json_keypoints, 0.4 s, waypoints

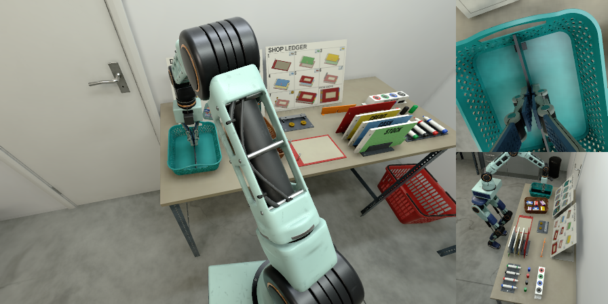R 569 219 46, 0 0 -100, 8 -100 0, 3. Base. Camera -2 128 615, 66 -6 -75, -9 -100 0
{"arm": {"points": [568.9, 218.9, 165.8, 568.4, 230.6, 45.8, 570.3, 208.0, 45.7]}, "base": [0.0, 0.0, 0.000]}

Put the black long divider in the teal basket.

{"arm": {"points": [568.9, 218.8, 163.8, 567.2, 244.2, 43.9, 571.4, 194.4, 43.7]}}
